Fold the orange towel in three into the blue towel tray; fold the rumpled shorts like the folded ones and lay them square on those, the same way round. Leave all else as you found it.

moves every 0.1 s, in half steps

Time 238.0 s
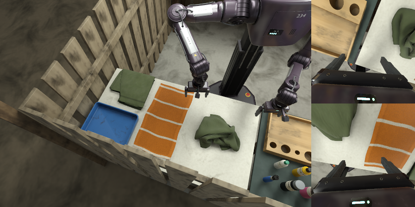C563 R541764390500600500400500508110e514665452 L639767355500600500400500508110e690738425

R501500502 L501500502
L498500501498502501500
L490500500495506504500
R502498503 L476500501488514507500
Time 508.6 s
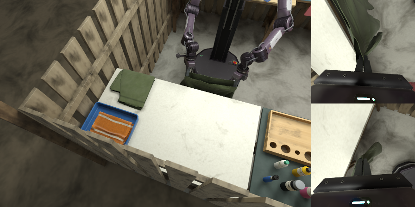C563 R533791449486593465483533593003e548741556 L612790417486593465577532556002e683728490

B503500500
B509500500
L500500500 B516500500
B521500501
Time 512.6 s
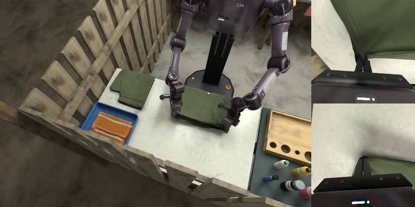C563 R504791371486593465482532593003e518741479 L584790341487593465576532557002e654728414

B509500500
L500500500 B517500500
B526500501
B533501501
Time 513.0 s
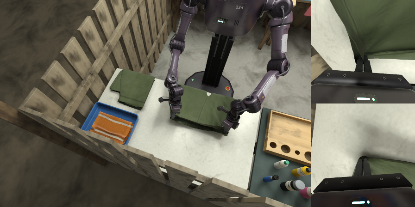C563 R502791365486593465482533593003e516741472 L582790334487593465576532557002e651728408

B538501501
B542501500
B545500501
B545500501
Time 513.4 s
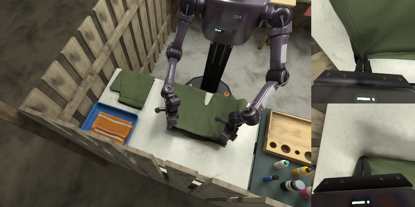C563 R496791347486593465482533593003e510741455 L576790317487593465575532557002e645728391

B544500501
B542501501
B538501501
B532500501
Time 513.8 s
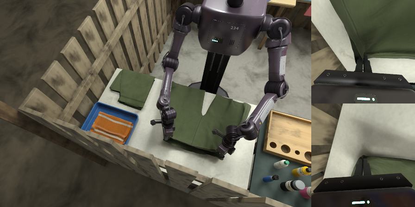C563 R490791329486593465481533593003e503741437 L570790299487593465575532557002e640728374

B526500500
B519500500
B511500500
hold
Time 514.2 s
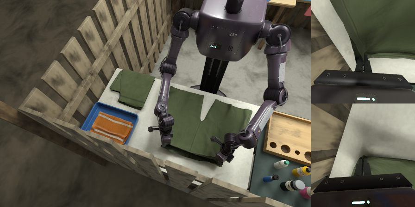C563 R487791321487593465481532593003e500741429 L567790291487593465575532557002e637728366

hold
B500500500
hold
hold
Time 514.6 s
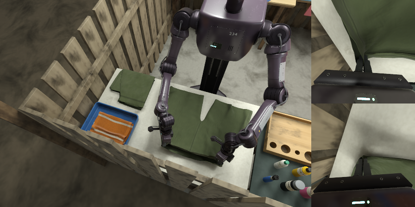C563 R487791321486593465481533593003e500741429 L567790291487593465575532557002e637728365

hold
hold
R501502502 L501500502499502498500
R500506500 L500506500500506497500
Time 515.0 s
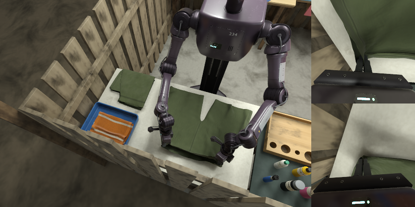C563 R487791321487593465481533593003e500741428 L567790291487593465576532557002e636728365

R498508497 L500508500500508497500
R498510497502500499500 L500508500500508497500
R499512498 L502510499499510496500
R499512498 L502512499499510496500
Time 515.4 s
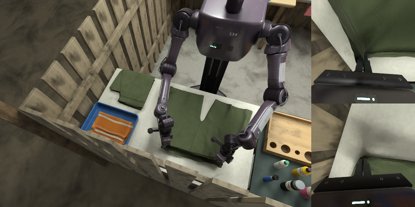C563 R487793320487593466481532593003e500740427 L567792290487593466580530551002e636727364

R497514500502500499500 L502512499499510496500
R499514498 L499512498500512497500
R499514496 L499512498500512497500
R498512497 L502512499499510496500
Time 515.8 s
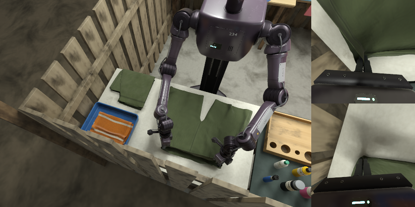C563 R487796319488593466481531593003e500739426 L567795290487593467585527545002e635726363

R497510500502500499500 L500510500499510496500
R499510498 L500510500499510496500
R499510498 L500508500500508497500
R499508498501502502500 L502508499500506497500
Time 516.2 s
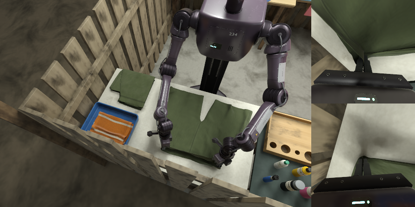C563 R486799318488594467482530593003e500738424 L567798289488594468589525539002e634725362

R498506501
hold
L501500502
hold
R500504503502500499513
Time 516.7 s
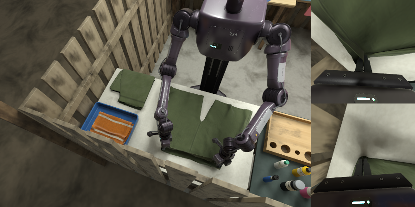C563 R486799318488594468482530594003e500738424 L567798289488594468589524537002e633724362

hold
R500504503500500500500
hold
hold
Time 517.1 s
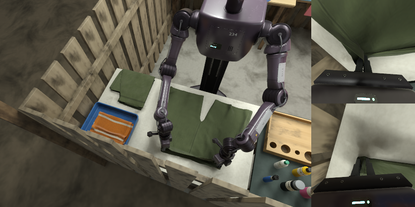C563 R486799318488594468482530594016e500738424 L567798289488594468590524537002e634725362

hold
hold
R496498495
R493494491
R494490489
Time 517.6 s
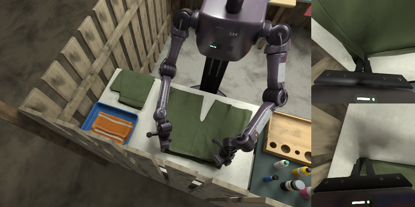C563 R485799317488594468482530594016e500737422 L567798289488594468590524537002e634725362

R494488492498500501503
R495482494
R498480497497500500504
R502478499496498501500
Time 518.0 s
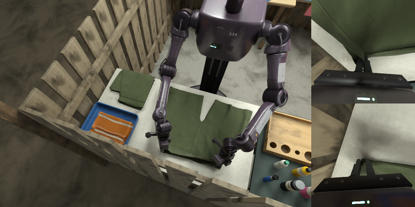C563 R484795315488593466482531593017e499737422 L567798289488594468590524537002e634725362

R502476503497498502507
R502470503497500502500
R504464502497500502503
R507460505497498502500
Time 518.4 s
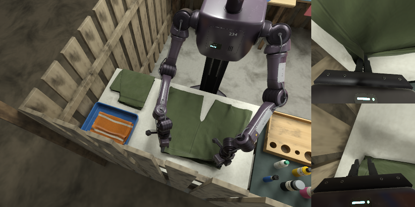C563 R485788315486592464480533592026e500738423 L567798289488594468590524537002e634725362

R508456507496496501505
R511450507494496502500
R511450507495498504500
R506470508
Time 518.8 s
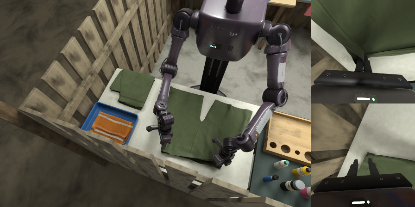C563 R487777317485591460478536591031e502740425 L567798289488594468589524537002e634724362

hold
hold
hold
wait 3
B500501499
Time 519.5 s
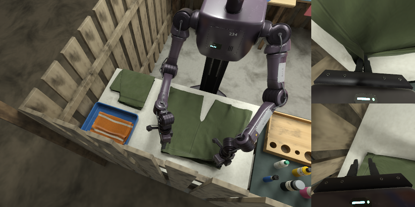C563 R487777317485591461478536591031e502740425 L567798289488594468590524537002e634724362

B499502498
B499503497
L503500500 B499503497
L503500500500498500500 B499503496
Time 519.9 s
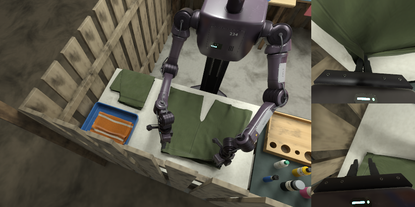C563 R487777318485591461479536591031e503740426 L567798289488594468590524537002e634724362

B498504496
L501498502500498500500 B498505495
L503498500 B498506494
L504500499500498500500 B498506493
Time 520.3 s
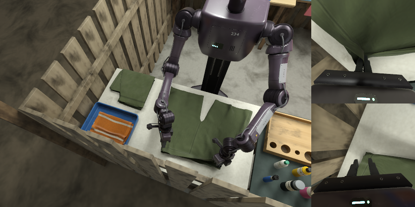C563 R487777319484591461480536591031e504740427 L567798289488594468590524537002e635724361

L503500500500496500500 B498506493
L503500500 B498507493
L503500500500498500500 B497508492
L504500499498496501500 B497508491
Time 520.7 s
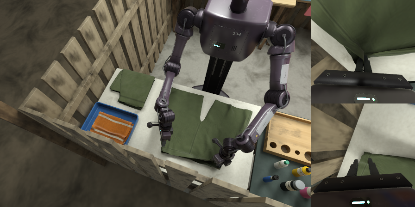C563 R487777321483591461482536592031e507740429 L567798289488594468590524537002e635725360

L504500499 B497508491
L504500499499496498500 B497509490
R500500500 B496510489
L503498500500496500500 B496510489
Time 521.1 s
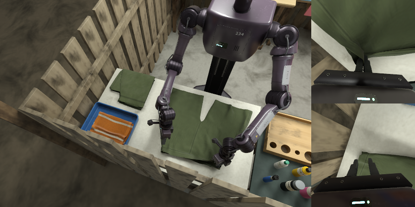C563 R487777324482591462485536592031e510740431 L566798289488594468590524537002e637725358

L506500498500496500500 B496511489
L504500499500496500500 B496511488
R501500502 L504500499500496500500 B496512487
L504500499500496500500 B496512487
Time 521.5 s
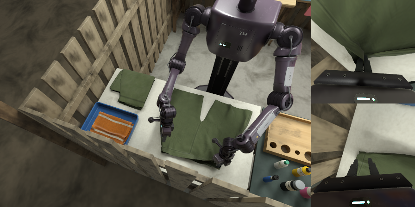C563 R487777328481591463488536593031e515740434 L566798289488594468590524537002e638725356

L504500499500494500500 B496512487
L506498498500494500500 B495513486
L504498499500494500500 B495514486
L506500498500494500500 B495514485
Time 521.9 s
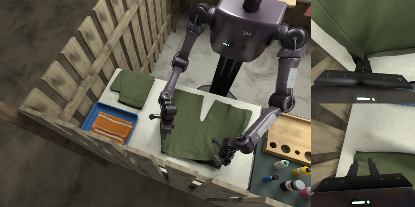C563 R488777332479591463492536593031e520740436 L566798289488594468590524537002e640725354

L506500498500494500500 B495514485
L503500498498496501500 B495514485
L504500499498496501500 B495514485
L506500498500494500500 B495515484
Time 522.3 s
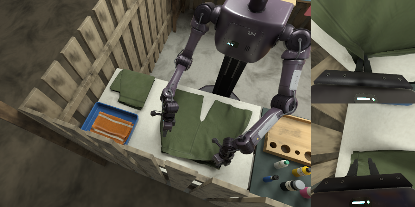C563 R489777336478591464497536593031e526740439 L566798289487594468590525537002e642725352

L506498498499494498500 B495515483
L506500498499494498500 B495515483
L506502498500492500500 B495515483
L505500496500494500500 B494516483
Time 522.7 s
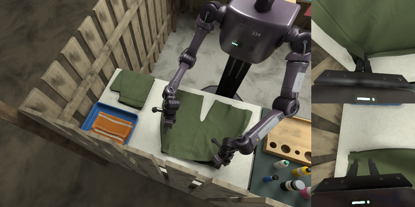C563 R490777341476591466501536593031e532740442 L565798289488594468590524537002e643725349

L508500497500494500500 B494516483
L508500497500494500500 B494516483
L506500498500494500500 B495516483
L504500499500494500500 B495517483
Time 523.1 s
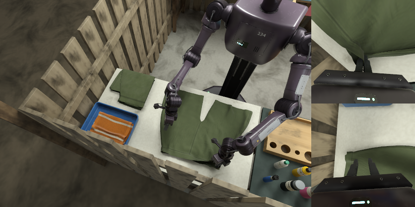C563 R492777346474591467506536593031e539740444 L565798289488594468590524537002e645725345

L506500498500492500500 B494517482
L508500497500492500500 B494516482
L506498498500494500500 B494516482
L504500499500494500500 B494516483
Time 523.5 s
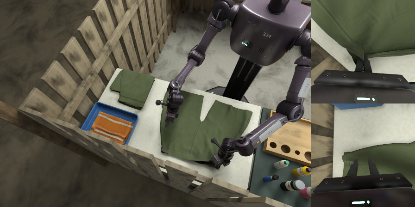C563 R494777351472591468511536593031e546740447 L565798289488594468590524537002e646725342

L506500498500494500500 B494517482
L508500497498494501500 B494517482
L508498497498494501500 B494516482
L508500497499494498500 B495516483
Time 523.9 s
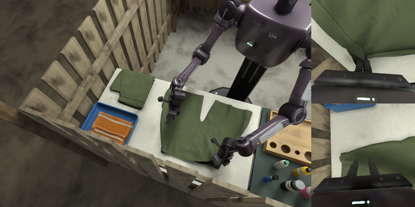C563 R496777355470591470517536592031e554740449 L565798289487594468590525536002e648726339

L506500498499492498500 B495516483
L503500498500492500500 B494516483
L506500498500494500500 B494516483
L507498499500494500500 B495516483
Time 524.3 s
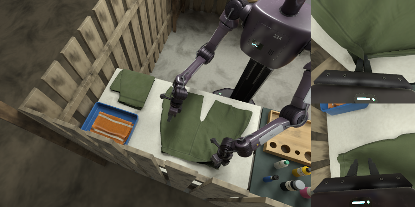C563 R498777360469591472521536591031e561740450 L564798289488594468590524537002e649726336

L508500497500494500500 B495515483
L505500496500494500500 B495515484
L506498498500494500500 B495515484
L506498498500494500500 B495514484
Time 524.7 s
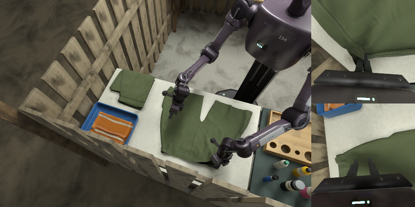C563 R500777364468591473526536590031e567740451 L564798289488594468590524537002e650726332

L508500497500494500500 B494514485
L504500499500494500500 B495514485
L506500498498496501500 B495514485
L505500496500496500500 B495513486
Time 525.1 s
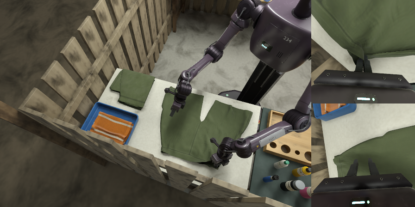C563 R503777368466591475530536588031e574740451 L564798289487594468590524536002e651726329

L506500498500494500500 B495513487
L504498499500494500500 B496513487
L506500498500496500500 B496512486
L505500496500496500500 B496511487
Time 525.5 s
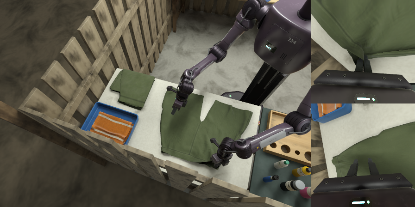C563 R505777371465591476534536587031e580740451 L564798289487594468590524536002e651726327

L504500499499496498500 B496511488
L504498499500496500500 B496511489
L506498498498496501500 B496510489
L506500498498496501500 B497510489
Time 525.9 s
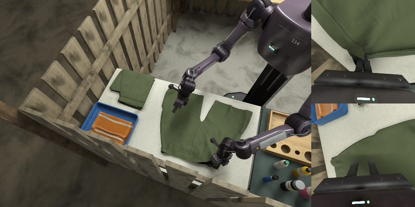C563 R507777374464591478537536586031e584740452 L564798289487594468590524536002e652727324

L503500500500496500500 B497509490
L503500500500496500500 B497509491
L504500499 B497508491
L506500498500498500500 B497508491
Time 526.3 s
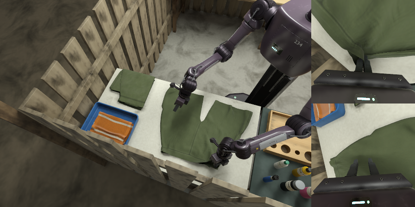C563 R509777376464591479539536585031e588740451 L563798290487594468590525536002e652727322

B497507492
L503500500500498500500 B498507493
L503500500500496500500 B498506494
L503500500 B498505495
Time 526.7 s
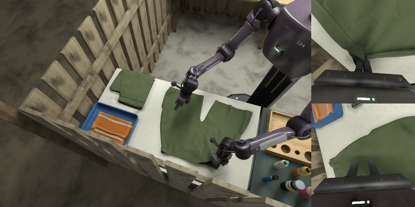C563 R510777378463591479541536584031e591740451 L563799290487594468590524536002e652727321

B498504495
L503498500500498500500 B499504495
L503500500 B499504496
L503500500 B499503497
